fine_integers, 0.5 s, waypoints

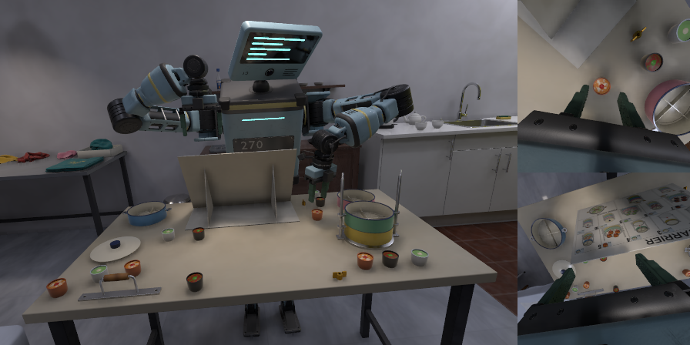R 319 -223 1164, 0 -1 -100, 0 100 -1, 110. L 355 172 910, -13 -7 -99, -52 85 1, 53. Base. Camera 1265 -74 1287, -96 4 -29, 5 100 -5
31874,-22304,116448,-15,31384,-118,11000,35491,17246,90952,8096,-28841,505,5268,0,0,0

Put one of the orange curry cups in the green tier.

31879,-22324,116467,-16,31385,-118,11000,35564,17184,90246,8092,-28845,497,6178,-7,-5,-1
